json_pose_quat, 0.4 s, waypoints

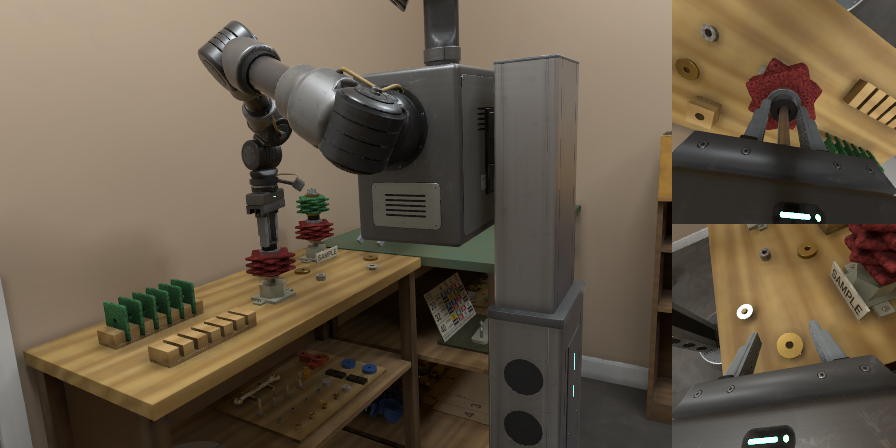R 469 -441 58, 14 75 -64, 98 -19 0, 68. L 519 -35 148, 0 0 -100, -21 98 0, 37. Base. Camera -313 910 418, 55 -82 -19, -84 -55 -6
{"right": {"position": [0.469, -0.441, 0.058], "rotation": [0.270, -0.699, -0.577, -0.326], "gripper": 0.068}, "left": {"position": [0.519, -0.035, 0.148], "rotation": [0.001, -0.107, 0.994, -0.001], "gripper": 0.037}, "base": [0.000, 0.000, 0.000]}

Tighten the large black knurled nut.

{"left": {"rotation": [0.001, -0.106, 0.994, -0.001], "gripper": 0.052}}
